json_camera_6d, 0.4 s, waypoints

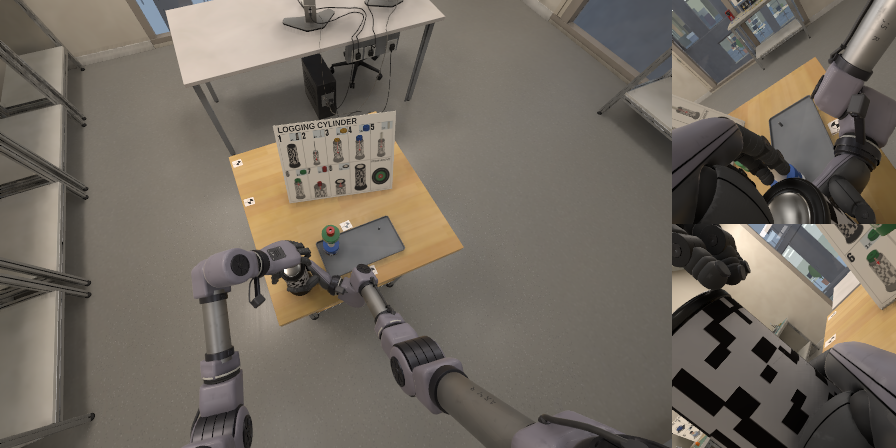R -153 176 834, -95 29 -7, -30 -87 38, 42, tips 15 16 122, 23 75 124, 5 70 124, -13 75 122, -36 87 108. L -124 129 735, 0 41 91, -83 50 -23, 91, tips 16 9 124, 25 -96 126, 5 -98 126, -15 -99 122, -38 -96 106. Base. Head -11 66. Camera 1802, 0 -41 -91
{"right": {"position": [-0.153, 0.176, 0.834], "rotation": [-0.048, -0.387, -0.921, -0.297, -0.874, 0.383], "gripper": 0.042, "thumb": [0.015, 0.016, 0.122], "index": [0.023, 0.075, 0.124], "middle": [0.005, 0.070, 0.124], "ring": [-0.013, 0.075, 0.122], "little": [-0.036, 0.087, 0.108]}, "left": {"position": [-0.124, 0.129, 0.735], "rotation": [0.554, 0.760, -0.340, -0.833, 0.504, -0.230], "gripper": 0.091, "thumb": [0.016, 0.009, 0.124], "index": [0.025, -0.096, 0.126], "middle": [0.005, -0.098, 0.126], "ring": [-0.015, -0.099, 0.122], "little": [-0.038, -0.096, 0.106]}, "base": [0.000, 0.000, 0.000], "head": [-0.198, 1.149]}

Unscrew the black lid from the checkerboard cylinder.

{"right": {"position": [-0.150, 0.178, 0.837], "rotation": [-0.054, -0.400, -0.915, -0.296, -0.869, 0.397], "gripper": 0.027, "thumb": [0.017, 0.052, 0.113], "index": [0.021, 0.055, 0.120], "middle": [0.005, 0.065, 0.122], "ring": [-0.013, 0.071, 0.121], "little": [-0.036, 0.082, 0.109]}, "left": {"position": [-0.127, 0.116, 0.724], "rotation": [0.306, 0.867, -0.392, -0.952, 0.280, -0.123], "gripper": 0.096, "thumb": [0.016, 0.012, 0.123], "index": [0.026, -0.105, 0.125], "middle": [0.005, -0.106, 0.126], "ring": [-0.016, -0.106, 0.122], "little": [-0.040, -0.102, 0.104]}, "base": [0.000, 0.000, 0.000], "head": [-0.198, 1.148]}
